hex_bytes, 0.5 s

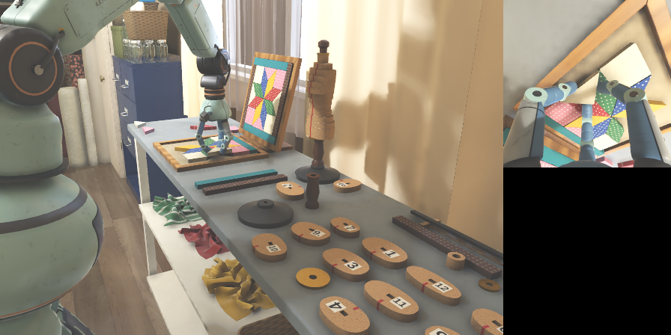R -107 358 1194, 0 100 0, -72 0 69, 35, tips 0 -26 147, 22 12 146, -22 13 146. Base. Camera 394, 0 33 94, 100 1 0

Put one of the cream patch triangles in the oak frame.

7FD80C80A800800800B818007BB80E83782580F7C083080C800800800
